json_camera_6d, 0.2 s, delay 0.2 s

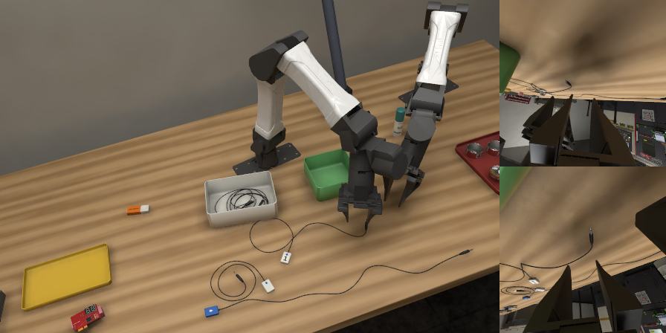R 260 125 1062, 2 94 33, 97 6 -22, 44. L 355 83 1089, -37 92 9, 81 37 -45, 34. Camera 1738, -11 -70 -71
{"right": {"position": [0.260, 0.125, 1.062], "rotation": [0.225, -0.322, 0.920, 0.974, 0.058, -0.218], "gripper": 0.044}, "left": {"position": [0.355, 0.083, 1.089], "rotation": [0.444, 0.095, 0.891, 0.814, 0.371, -0.446], "gripper": 0.034}}

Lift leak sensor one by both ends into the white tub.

{"right": {"position": [0.177, 0.153, 1.037], "rotation": [0.292, -0.236, 0.927, 0.955, 0.115, -0.272], "gripper": 0.044}, "left": {"position": [0.322, 0.096, 1.080], "rotation": [0.376, 0.021, 0.926, 0.892, 0.263, -0.368], "gripper": 0.034}}
